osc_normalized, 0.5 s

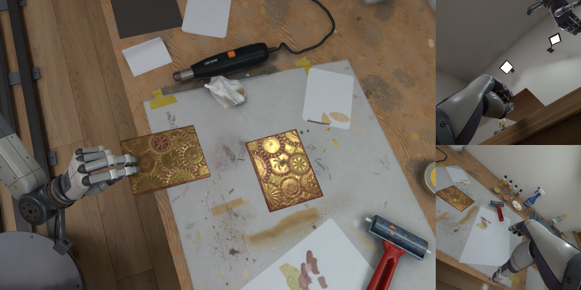R 586 -227 218, 0 0 -100, 100 0 0, 96, tips 15 -12 123, 21 106 124, 4 106 125, -13 107 122, -28 104 102. L 494 129 36, 100 1 0, 0 0 -100, 0, tips 15 -40 124, 23 -53 125, 5 -53 125, -10 -42 57, -21 -41 51. Camera 547 -96 694, 16 31 -94, 95 -31 6

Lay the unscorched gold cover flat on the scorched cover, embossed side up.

[0.000, 0.000, 0.000, 0.000, 0.000, 0.000, -1.00, 0.000, 0.000, 0.000, 0.000, 0.000, 0.000, 0.000, 0.000, 0.000, 0.000, 0.000, 0.000, 0.000, 0.000, 0.000, 0.489, -0.169, 0.245, -0.005, 0.321, -0.001, 1.00, 0.000, 0.000, 0.000, 0.000, 0.000, 0.000, 0.000, 0.000, 0.000, 0.000, 0.000, 0.000, 0.000, 0.000, 0.000]
